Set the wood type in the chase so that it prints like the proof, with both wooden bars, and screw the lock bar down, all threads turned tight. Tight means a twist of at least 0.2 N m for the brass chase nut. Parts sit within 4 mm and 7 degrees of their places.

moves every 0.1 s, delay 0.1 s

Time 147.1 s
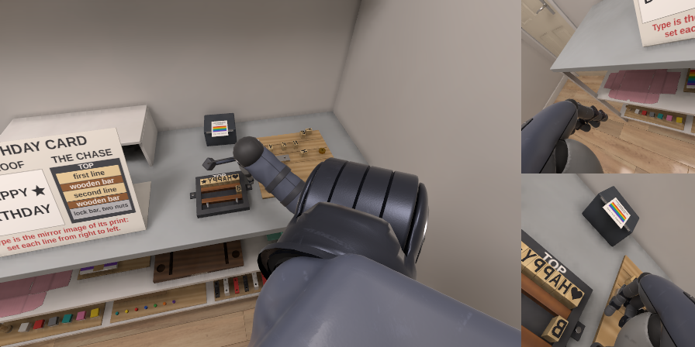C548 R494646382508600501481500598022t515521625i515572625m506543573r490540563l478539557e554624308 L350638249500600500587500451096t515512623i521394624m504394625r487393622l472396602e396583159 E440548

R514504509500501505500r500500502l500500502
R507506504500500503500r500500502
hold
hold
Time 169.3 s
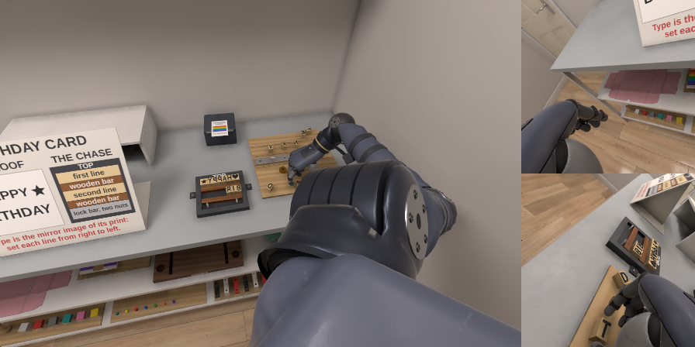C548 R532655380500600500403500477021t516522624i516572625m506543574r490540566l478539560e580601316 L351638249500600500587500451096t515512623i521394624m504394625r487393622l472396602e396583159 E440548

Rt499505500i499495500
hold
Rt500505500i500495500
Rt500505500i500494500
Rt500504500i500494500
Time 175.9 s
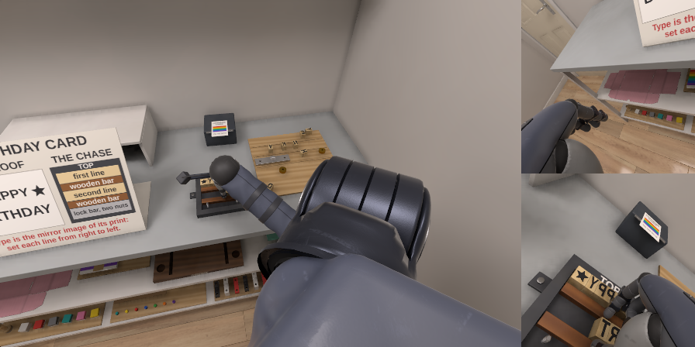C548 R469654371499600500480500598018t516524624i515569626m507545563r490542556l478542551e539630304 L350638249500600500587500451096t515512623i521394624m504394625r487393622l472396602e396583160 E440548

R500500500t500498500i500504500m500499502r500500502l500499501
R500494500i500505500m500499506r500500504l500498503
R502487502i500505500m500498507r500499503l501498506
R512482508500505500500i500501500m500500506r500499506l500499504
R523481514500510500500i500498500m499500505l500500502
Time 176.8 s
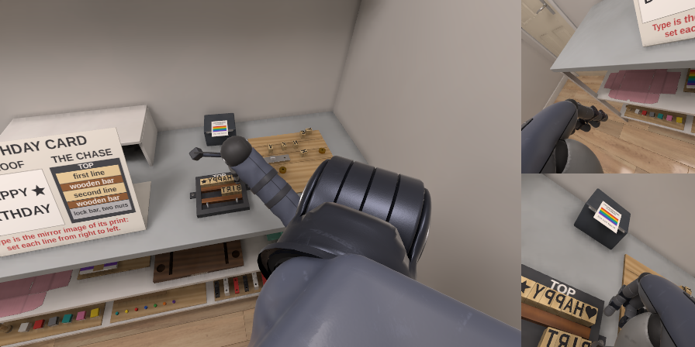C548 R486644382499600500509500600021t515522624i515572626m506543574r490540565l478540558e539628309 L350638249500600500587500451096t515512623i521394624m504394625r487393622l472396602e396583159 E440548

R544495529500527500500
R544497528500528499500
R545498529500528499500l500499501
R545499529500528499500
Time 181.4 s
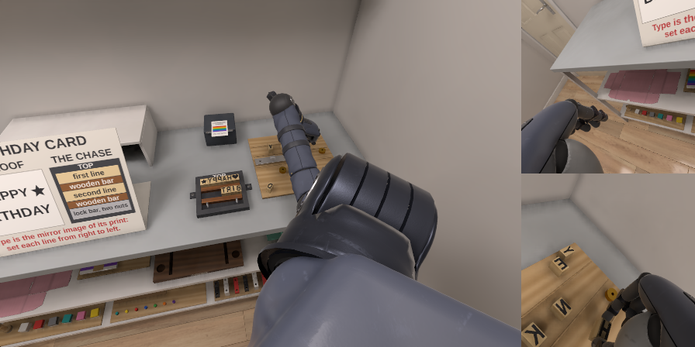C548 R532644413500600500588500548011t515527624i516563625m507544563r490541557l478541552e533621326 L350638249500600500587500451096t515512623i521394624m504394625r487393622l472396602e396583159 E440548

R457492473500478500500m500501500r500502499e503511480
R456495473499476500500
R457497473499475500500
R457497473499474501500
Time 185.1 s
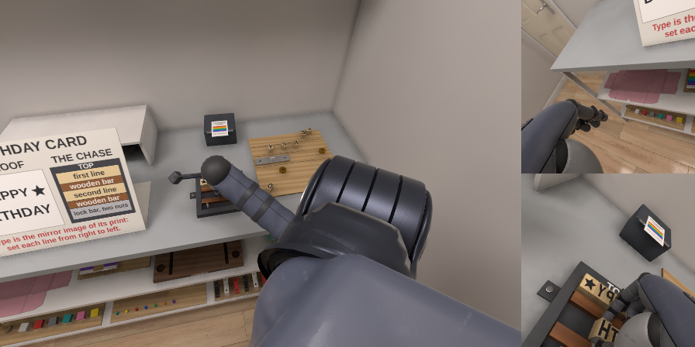C548 R465654371500600500482500598013t516527624i515563626m507545563r490543556l478542551e535630305 L351638249500600500587500451096t515512623i521394624m504394625r487393622l472396602e396583160 E440548

Rt500497500i500503500
Rt500497500i500503499
hold
Rt501500500i500503500
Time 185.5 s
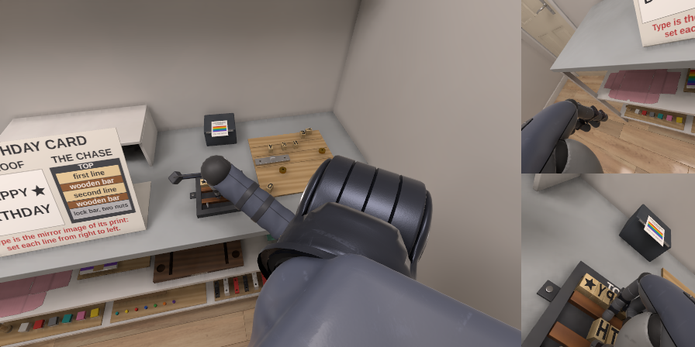C548 R465654371500600499482501598017t516523624i515566625m507545563r490543556l478542551e535630305 L351638249500600500587500451096t515512623i521394624m504394625r487393622l472396602e396583159 E440548

Rt500501500
Ri500502500
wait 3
R500493500t500498500i500506501m500499502r500499502l500499501
R502487500500501500500m500498506r500498504l501498503
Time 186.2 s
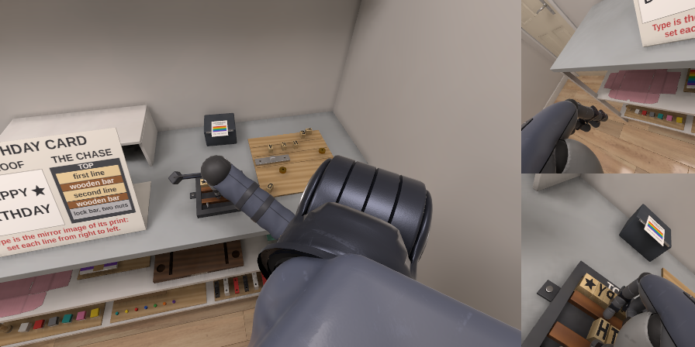C548 R465654371500600499482501598018t516524624i515568625m507545563r490543556l478542551e535630305 L351638249500600500587500451096t515512623i521394624m504394625r487393622l472396602e396583160 E440548

R511485501500504500500i500503500m500498507r500497505l501497504
R521486502500508500500t499499500m499499507r500499506l501499505
R529490503500512500500m499500505
R534494504500515499500i499499500m500501504r500501503l500500503
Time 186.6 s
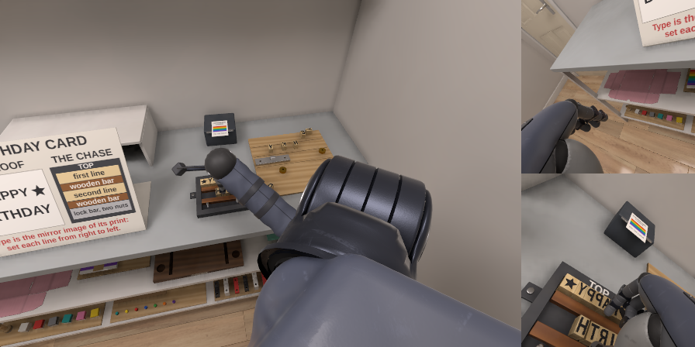C548 R474647372500600500493500600020t515522624i516573625m506543572r490541563l479539557e537630305 L351638249500600500587500451096t515512623i521394624m504394625r487393622l472396602e396583159 E440548

R534496504500516499500r500500502
R533496504500517500500i500499500l500500502
R533497504500517500500r500499501
R532498504500516499500
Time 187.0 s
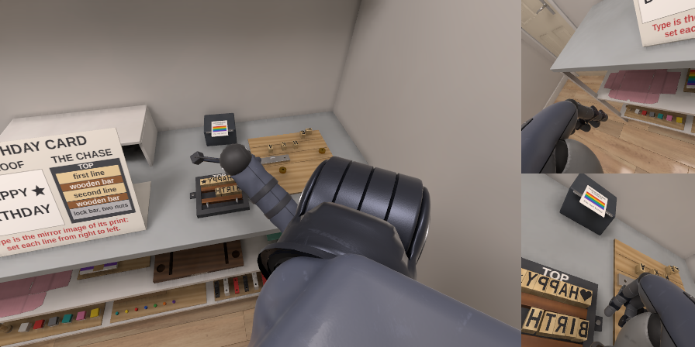C548 R489646374499600500519500598021t515522624i515572626m507544574r490540565l479539559e540631301 L351638249500600500587500451096t515512623i521394624m504394625r487393622l472396602e396583159 E440548

R533500503500516499500r500500501e508500495
R533501503500515500500
R529501504500512500500
R522502503500509499500
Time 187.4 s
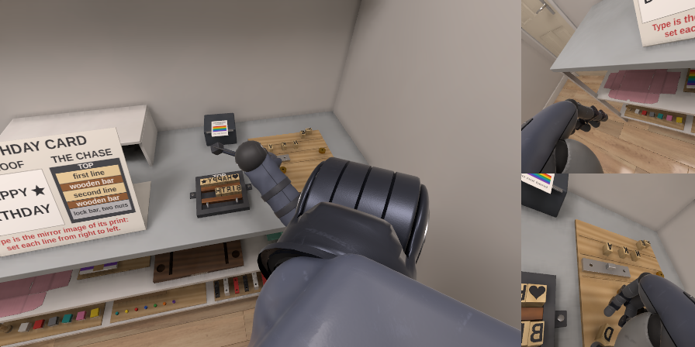C548 R501646375499600500538501592021t515522624i515572626m507544574r490540566l479539560e542631299 L351638249500600500587500451096t515512623i521394624m504394625r487393622l472396602e396583159 E440548

R514504501500505499500
R507505500500502500500
R503503500500501500500
hold
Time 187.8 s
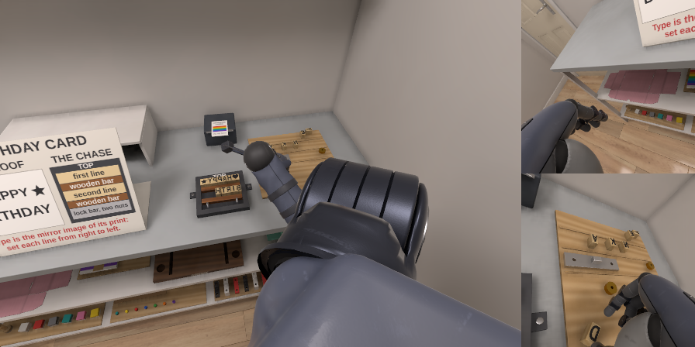C548 R507647376500600500545500589021t515522624i515572626m507544574r490540566l479539560e544631296 L351638249500600500587500451096t515512623i521394624m504394625r487393622l472396602e396583159 E440548

hold
hold
R500507501
R500513501
R501514500
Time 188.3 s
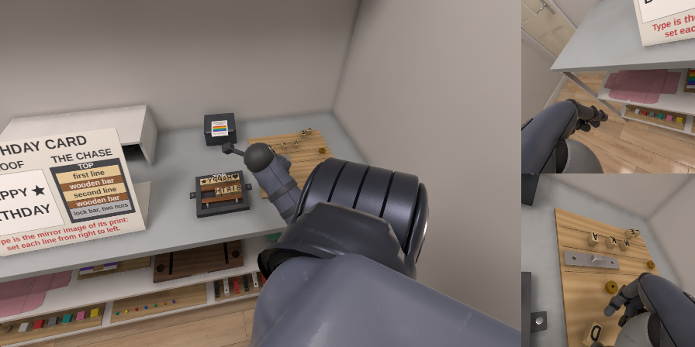C548 R507650376500600500545500589021t515522624i515572626m507544574r490540566l479539560e544631295 L351638249500600500587500451096t515512623i521394624m504394625r487393622l472396602e396583159 E440548

R501512500
R500509500
R499506500
R500503500
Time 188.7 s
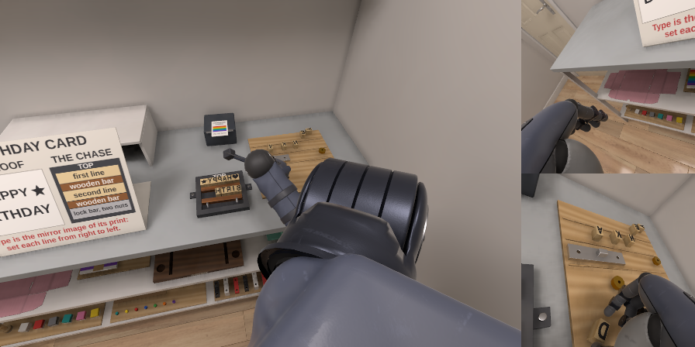C548 R507654376500600500545500589021t515522624i515572626m507544574r490540566l479539560e544631293 L351638249500600500587500451096t515512623i521394624m504394625r487393622l472396602e396583159 E440548

hold
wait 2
Rt500505500i500495500
hold
Rt500505500i500494500
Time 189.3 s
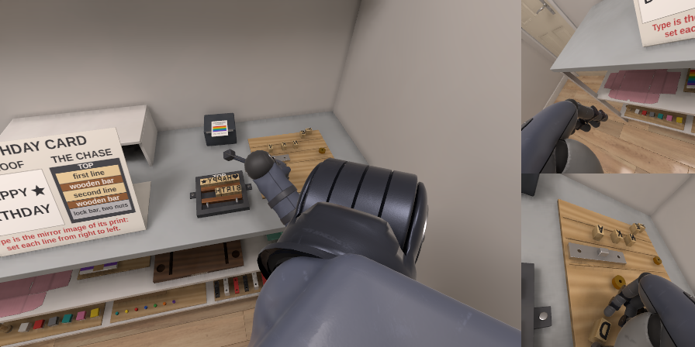C548 R507655376500600500545500589019t515523624i515571626m507544574r490540566l479539560e544631293 L351638249500600500587500451096t515512623i521394624m504394625r487393622l472396602e396583159 E440548

Rt500504500i500494500
Rt500504500i500494500
Rt500502499i500497499
Rt501506498i501494498m500500499r500500499l500500499
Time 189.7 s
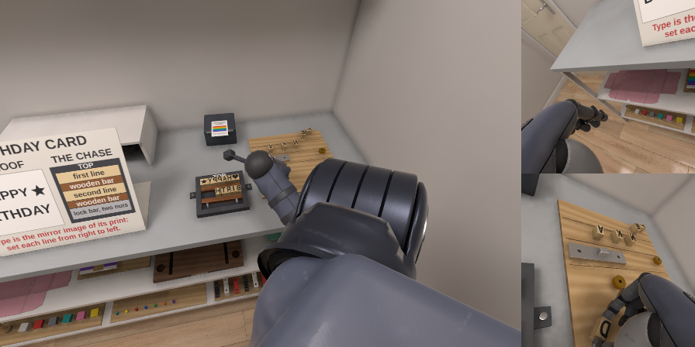C548 R507655376500600500545500589012t515527625i515565626m507544574r490540566l479539560e544631293 L351638249500600500587500451096t515512623i521394624m504394625r487393622l472396602e396583159 E440548

Rt501510497i502490497m500500497r500500497l501500497
Rt501512497i502489497
Rm500500497r500500497l501500497
Ri501489497m500500497r500500497
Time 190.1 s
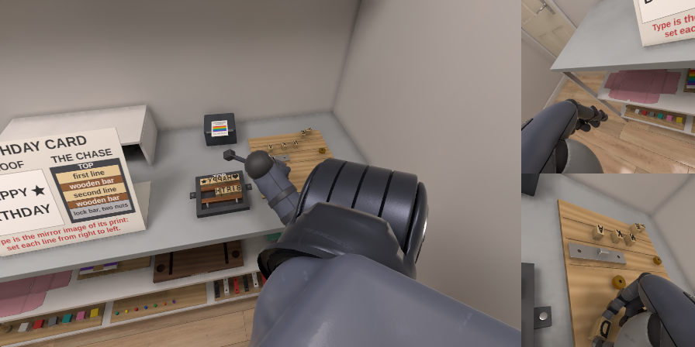C548 R507655376500600500545500589011t515529624i516564625m507544571r490540563l479539557e544631293 L351638249500600500587500451096t515512623i521394624m504394625r487393622l472396602e396583159 E440548

Rm500500497r500500497l500500498
Rm500500497r500500497l500500498
R500496500
R500489500m500500497r500501497l500501498
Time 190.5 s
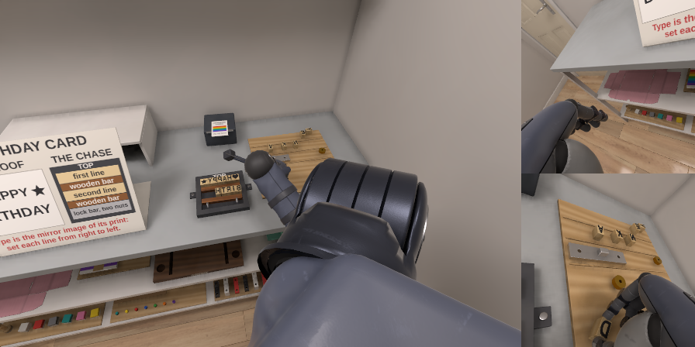C548 R507654376500600500545500589011t515528624i515564625m507544567r490540559l479539554e544631293 L351638249500600500587500451096t515512623i521394624m504394625r487393622l472396602e396583159 E440548

R495483500500499500500
R486480499500496500500m500500497l500501498e496498513
R475482497500491500500m500500497r499501499
R464489495500486500500
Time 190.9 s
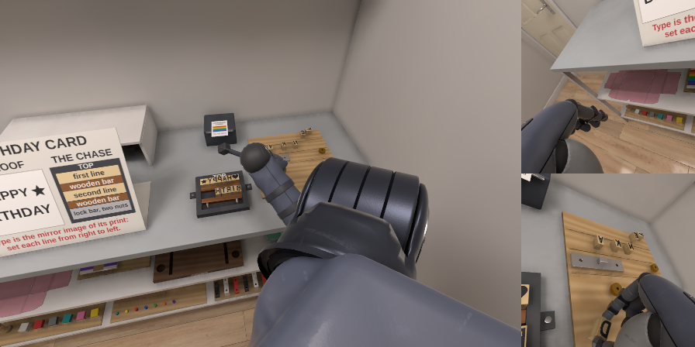C548 R501646375500600500538500592011t515528624i515564625m507544564r490541557l479541552e542631298 L350638249500600500587500451096t515512623i521394624m504394625r487393622l472396602e396583159 E440548

R459494495500483500500
R461496495500482500500m500501500r500501499l500501499
R462498495500482500500
R462499495500483501500
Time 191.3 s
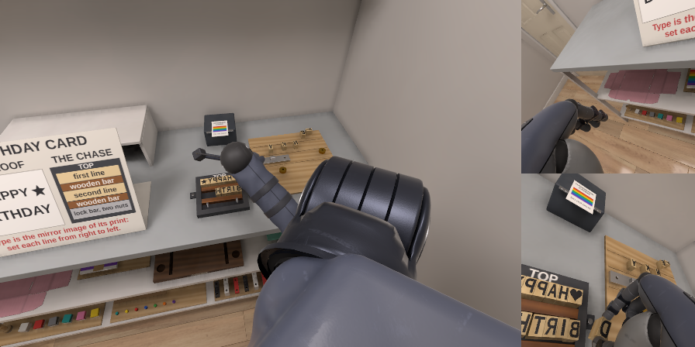C548 R483644373501600500512500599011t515528624i515564625m507545563r490542556l478542551e538631303 L351638249500600500587500451096t515512623i521394624m504394625r487393622l472396602e396583160 E440548

R462500495500483501500
R461500495499482500500e490498514
R464501496500485500500e489498513
R470503497500489501500e489499508
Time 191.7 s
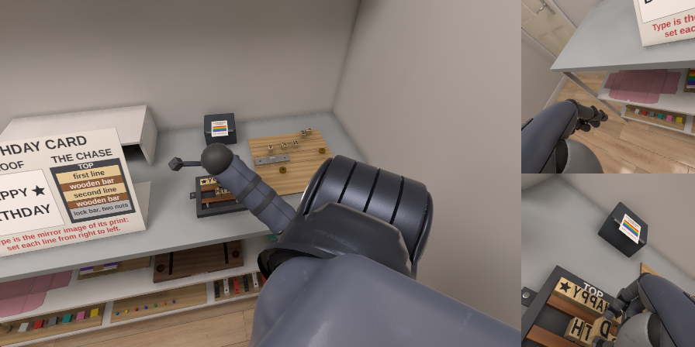C548 R466644371501600500487500599011t515528624i515564625m507545563r490542556l478542551e532630308 L351638249500600500587500451096t515512623i521394624m504394625r487393622l472396602e396583159 E440548

R479505497500493501500
R490507498500496501500
R497506499
hold
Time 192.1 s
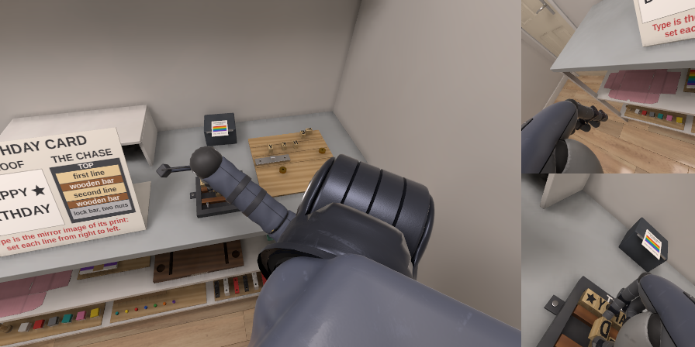C548 R460647370500600500480500598011t515528624i515564625m507545563r490542556l478542551e530630309 L351638249500600500587500451096t515512623i521394624m504394625r487393622l472396602e396583160 E440548

R500501500
hold
hold
R501501499500501500500
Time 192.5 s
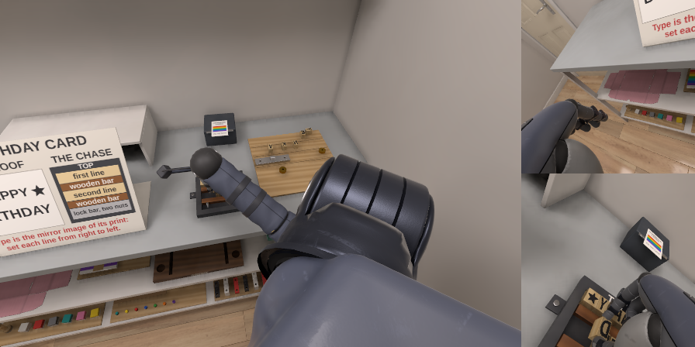C548 R460647370500600500480500598011t515528624i515564625m507545563r490542556l478542551e530630308 L351638249500600500587500451096t515512623i521394624m504394625r487393622l472396602e396583159 E440548

R501503499
R500506499500501500500
R500509499
R500511500
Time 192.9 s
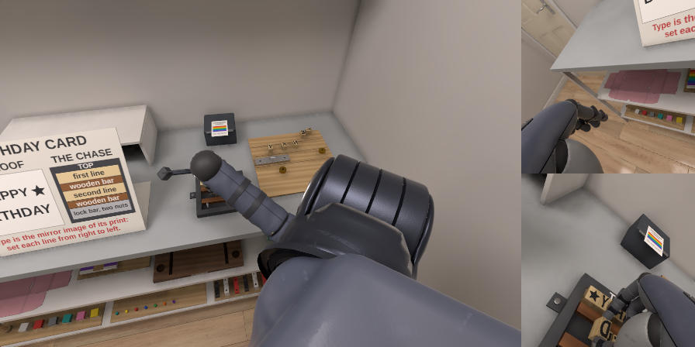C548 R460650369500600500481500598011t515528624i515564625m507545563r490542556l478542551e531630307 L351638249500600500587500451096t515512623i521394624m504394625r487393622l472396602e396583159 E440548

R500511500
R501508500
R503505500
R503503501
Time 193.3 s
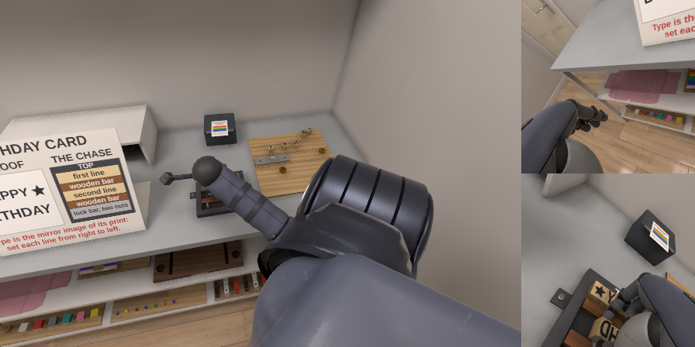C548 R461654370500600500481500598011t515528624i515564625m507545563r490542556l478542551e532631306 L351638249500600500587500451096t515512623i521394624m504394625r487393622l472396602e396583159 E440548

R502502501
hold
R501501500
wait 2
Rt500506499i500494499
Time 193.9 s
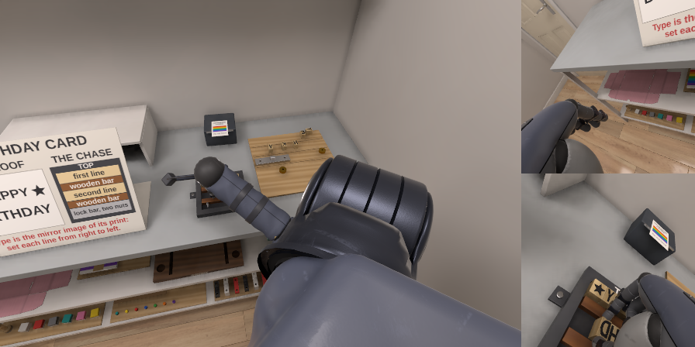C548 R461654370500600500481500598011t515528624i515564625m507545563r490542556l478542551e532631306 L351638249500600500587500451096t515512623i521394624m504394625r487393622l472396602e396583160 E440548

Rt500501500i499500500
Rt500499500i500502500
Rt500498500i500503500
Rt500497500i500503500
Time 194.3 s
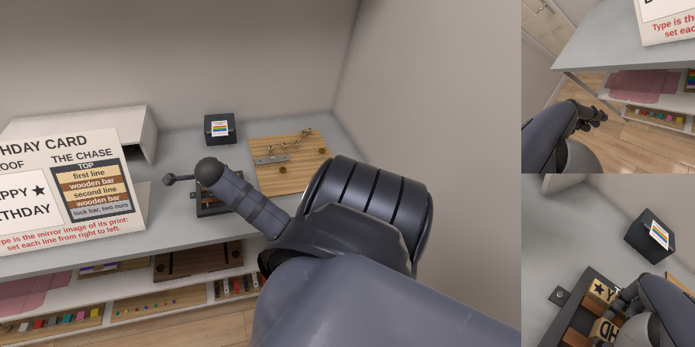C548 R462654370500600500481500598014t515526624i515565625m507545563r490542556l478542551e532631306 L351638249500600500587500451096t515512623i521394624m504394625r487393622l472396602e396583160 E440548

Ri500503500
Ri500504500
Rt500501500
Ri500504501
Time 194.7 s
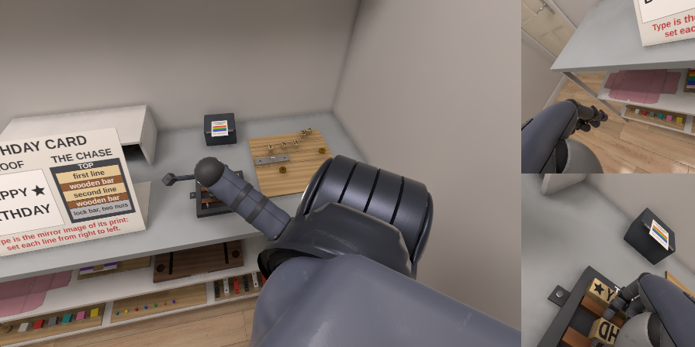C548 R462654370500600500481500598017t515525624i515568625m507545563r490542556l478542551e532631306 L351638249500600500587500451096t515512623i521394624m504394625r487393622l472396602e396583160 E440548

hold
hold
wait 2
R500494500t500501500i499500500m499498511r500498510l501497509
R500486502500501500500
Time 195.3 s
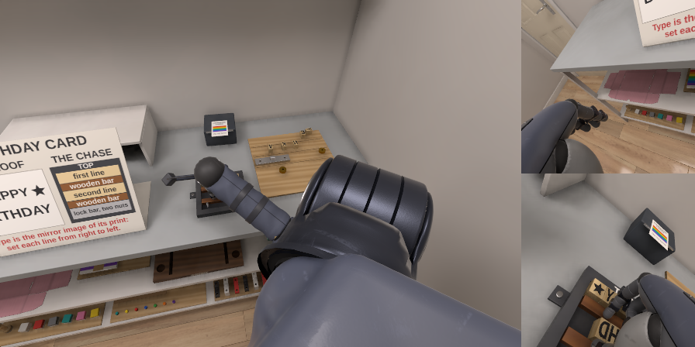C548 R462653370500600500481500598016t515526624i515569626m507544566r490541558l478540553e532631306 L351638249500600500587500451096t515512623i521394624m504394625r487393622l472396602e396583160 E440548

R501481514500507500500i500498500
R504480526500515500500
R512484536500523500500m500501501
R520489541500529500500
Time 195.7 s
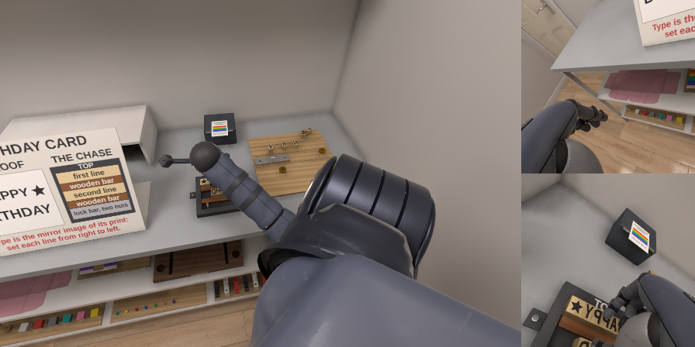C548 R464645380500600500503500600014t515526624i515568626m506543574r490540566l479539560e524629312 L351638249500600500587500451096t515512623i521394624m504394625r487393622l472396602e396583160 E440548

R524492540500531499500e478490520
R526494537500531499500e481489521
R527495534500532500500e481489520
R527497532500532500500
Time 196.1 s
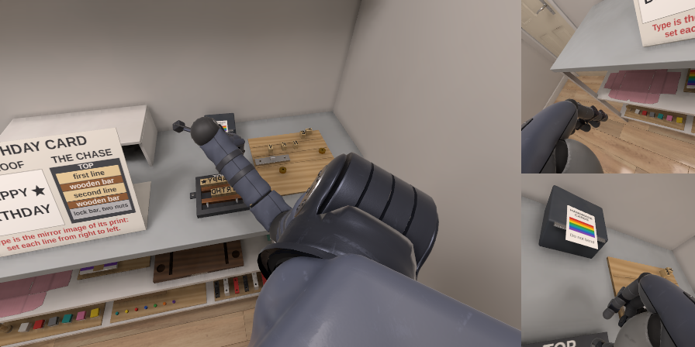C548 R475642397499600499549501587014t515526624i515568626m506544574r490540566l479539560e514624320 L351638249500600500587500451096t515512623i521394624m504394625r487393622l472396602e396583159 E440548

R528498532501531499500
R529499531501531499500
R531500531500532499500
R532501530500531500500
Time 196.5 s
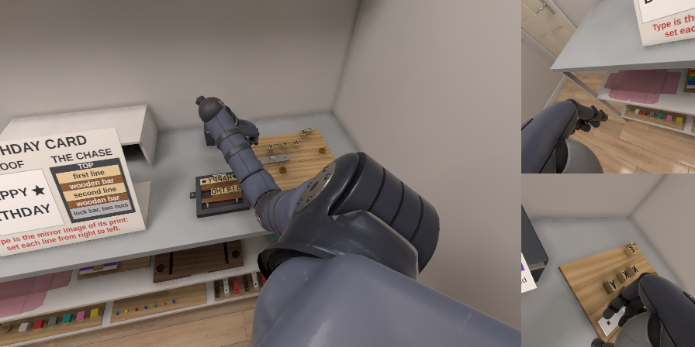C548 R488642411500600499585501553014t515526624i515568626m506544574r490540566l479539560e506616330 L351638249500600500587500451096t515512623i521394624m504394625r487393622l472396602e396583159 E440548

R535502529501530500500
R536505527501528499500
R531507519500522499500
R525508509500516500500
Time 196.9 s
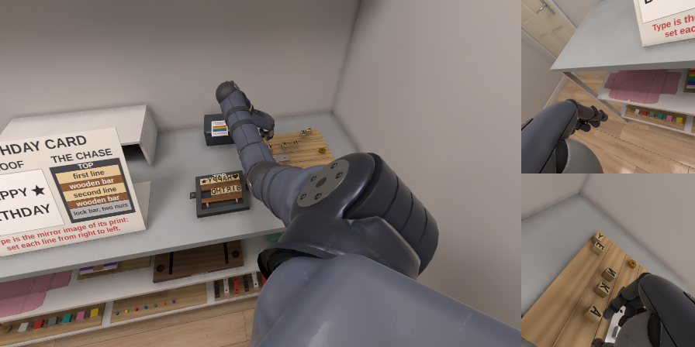C548 R502644422500600500598500518014t515526624i515568626m506544574r490540566l479539560e504607340 L351638249500600500587500451096t515512623i521394624m504394625r487393622l472396602e396583159 E440548

R516508503500509500500
R508507500500504500500
R503504500
R501502500
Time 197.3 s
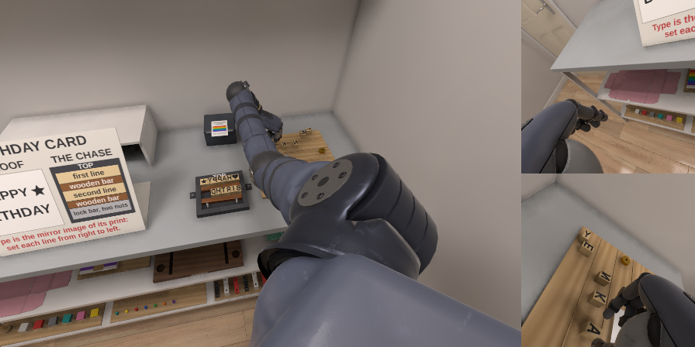C548 R508647423500600500600500505014t515526624i515568626m506544574r490540566l479539560e505603344 L351638249500600500587500451096t515512623i521394624m504394625r487393622l472396602e396583159 E440548

hold
hold
R501506500
R503512500
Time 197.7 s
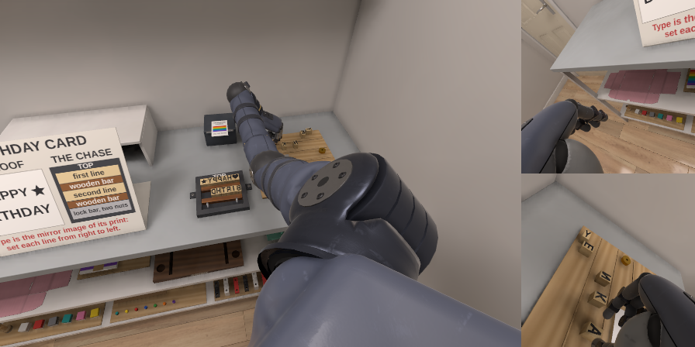C548 R508648423500600500600500506014t515526624i515568626m506544574r490540566l479539560e505603344 L351638249500600500587500451096t515512623i521394624m504394625r487393622l472396602e396583159 E440548

R503513500
R501511500
R500509499
R500506500
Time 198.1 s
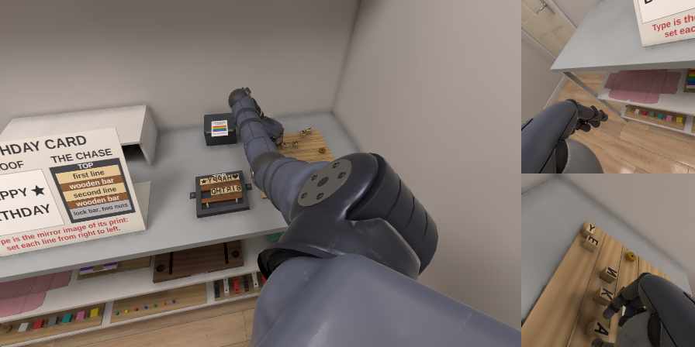C548 R509654423500600500600500506014t515526624i515568626m506544574r490540566l479539560e505603344 L351638249500600500587500451096t515512623i521394624m504394625r487393622l472396602e396583159 E440548

R500503500
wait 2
Rt500505500i500494500
hold
Rt500505500i500493500
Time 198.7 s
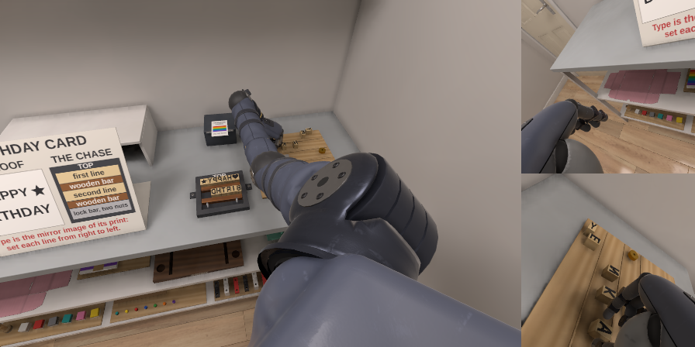C548 R509654423500600500600500506011t515529624i515565626m506544574r490540566l479539560e505603344 L351638249500600500587500451096t515512623i521394624m504394625r487393622l472396602e396583159 E440548

Rt500504500i501493500
Rt500504500i501493500
Rt500502499i501496498
Rt500507498i501493497m500500499r500500499l500501499
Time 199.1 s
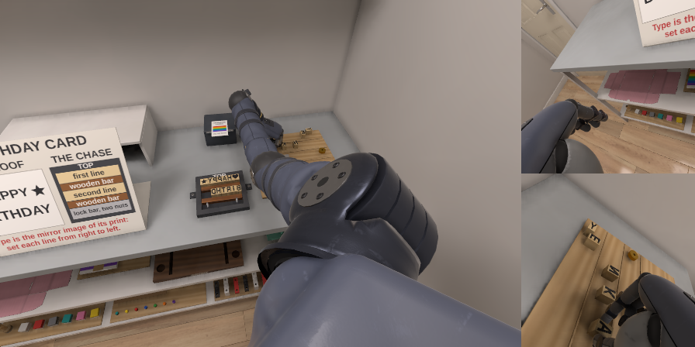C548 R509654423500600500600500506005t515531625i516559627m506544574r490540566l479539560e505603344 L351638249500600500587500451096t515512623i521394624m504394625r487393622l472396602e396583159 E440548

Rt501511496i501490496m500500497r500500497l501500497
Rt501513496i501489496l501500497
Rm500500497r500500497l501500497
Rm500500497r500500497l501500497
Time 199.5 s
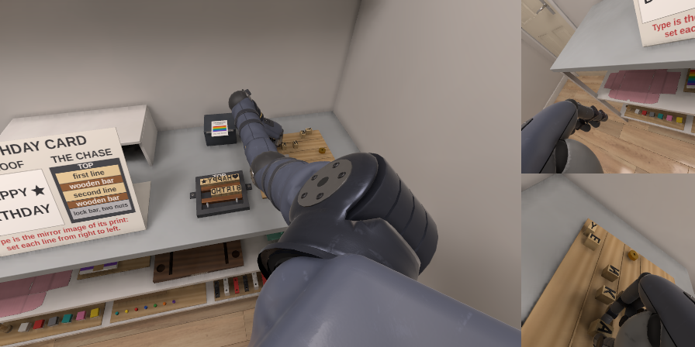C548 R509654423500600500600500506004t515532624i516558625m506544572r490540563l479539557e505603344 L351638249500600500587500451096t515512623i521394624m504394625r487393622l472396602e396583159 E440548

Rm500500497
Rm500500497r500500497l500500498
hold
R500499500m500500497r500501497l500501498
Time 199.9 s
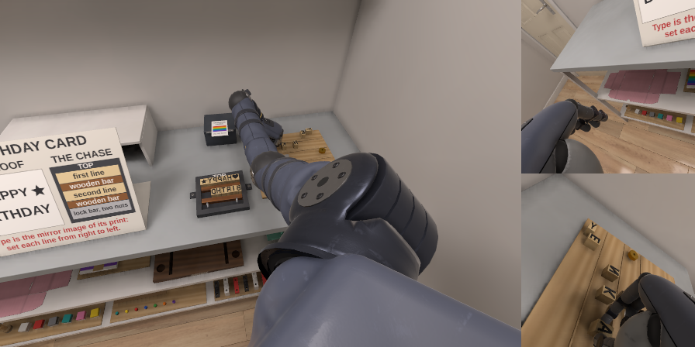C548 R509654423500600500600500506004t515532624i516558625m506544568r490540559l479539554e505603344 L351638249500600500587500451096t515512623i521394624m504394625r487393622l472396602e396583159 E440548

R500499500500495500500
R500499500500484500500m500500497r500501498
R501500499500475500500m500500497l500501499
R501500499501469500500
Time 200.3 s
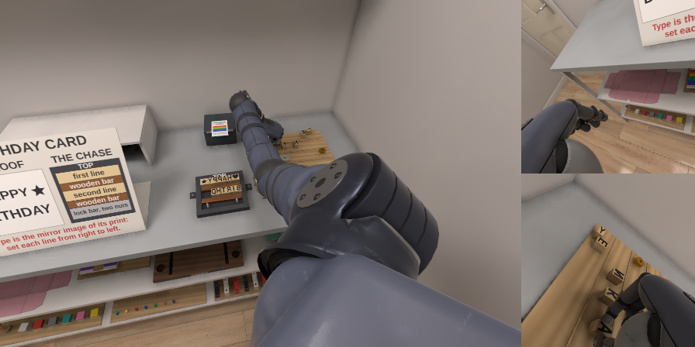C548 R509654423500600499596500527004t515532624i516558625m506544564r490541557l479540552e509610339 L351638249500600500587500451096t515512623i521394624m504394625r487393622l472396602e396583159 E440548

R500500500501465500500m500501498r499501499e531523479
R500500500500461500500
R500500500500458500500t502512497r500501499l500501499
R500500500500456501500
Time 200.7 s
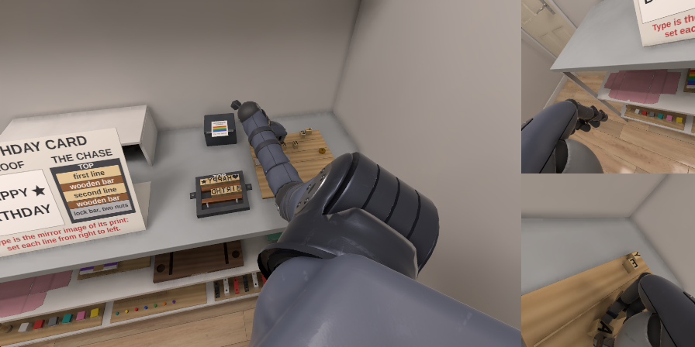C548 R509655423501600500564500576004t515532624i516558625m506545562r490542556l478541551e524619330 L351638249500600500587500451096t515512623i521394624m504394625r487393622l472396602e396583159 E440548

R501499500500455501500
R501499500500454501500e546498493
R501500500500453501500
R501499501501454501500
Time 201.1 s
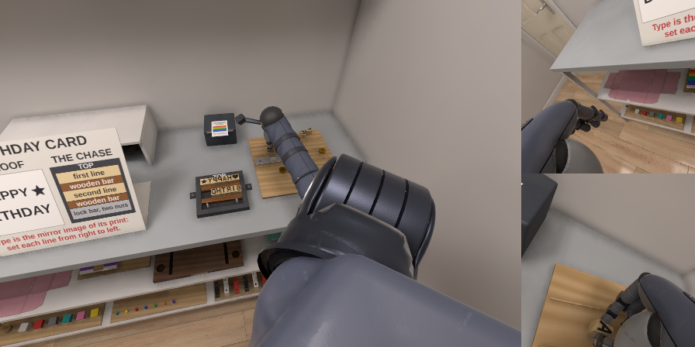C548 R509654423501600499499501600004t516533624i516559625m506545562r490542556l478542551e543618327 L351638249500600500587500451096t515512623i521394624m504394625r487393622l472396602e396583160 E440548

R500499501501456501500
R501499500500457501500
R501499501500460501500
R501499501500464501500
